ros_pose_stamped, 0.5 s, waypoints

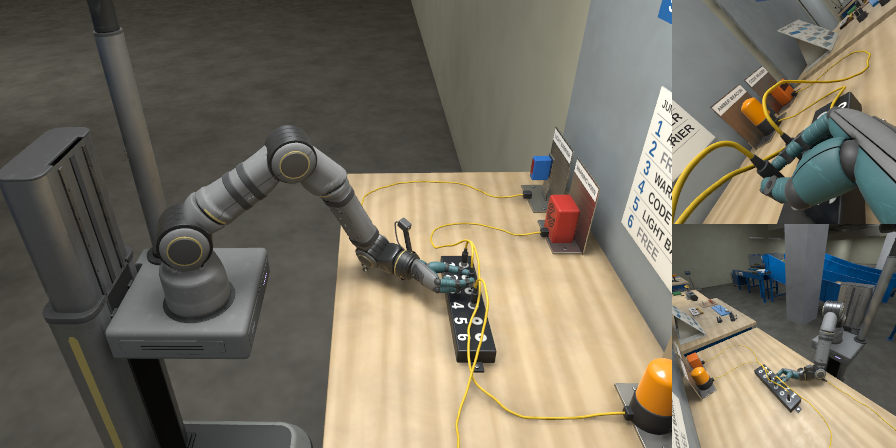R 617 17 69, 100 2 -1, 2 -100 -5, 3, tips 12 28 104, 13 50 105, 6 37 56. Base. Camera 416 -850 773, -6 83 -55, 100 4 -4
pose: {position: {x: 0.6173, y: 0.0166, z: 0.0687}, orientation: {x: -0.711, y: 0.010, z: -0.702, w: 0.026}}
gripper: {position: 0.0029}
thumb: {thumb_x: 0.0123, thumb_y: 0.0278, thumb_z: 0.1044}
index: {index_x: 0.0131, index_y: 0.0497, index_z: 0.1054}
middle: {middle_x: 0.0058, middle_y: 0.0369, middle_z: 0.0557}
base: {forward: 0.0000, left: 0.0000, turn_left: 0.000}

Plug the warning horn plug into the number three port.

pose: {position: {x: 0.6173, y: 0.0164, z: 0.0585}, orientation: {x: -0.712, y: 0.010, z: -0.702, w: 0.027}}
gripper: {position: 0.0000}
thumb: {thumb_x: 0.0134, thumb_y: 0.0325, thumb_z: 0.1033}
index: {index_x: 0.0137, index_y: 0.0450, index_z: 0.1041}
middle: {middle_x: 0.0058, middle_y: 0.0370, middle_z: 0.0553}
base: {forward: -0.0002, left: -0.0001, turn_left: 0.000}
